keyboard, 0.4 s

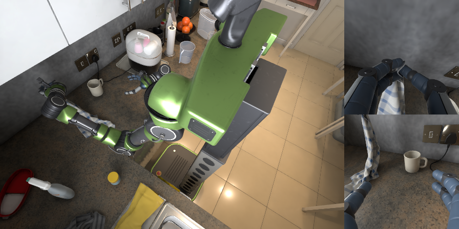R -197 822 726, -94 34 5, 5 0 100, 105, tips 0 -62 145, 12 61 147, -12 61 146. L -571 708 580, -76 42 49, 48 -16 86, 0, tips 0 4 145, 12 -6 147, -12 -4 146. Base. Camera 1903, 7 84 54, 100 -9 0

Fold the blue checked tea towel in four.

R> a2 f1 w1 L> a2 f1 w1 B -10 0 0.0
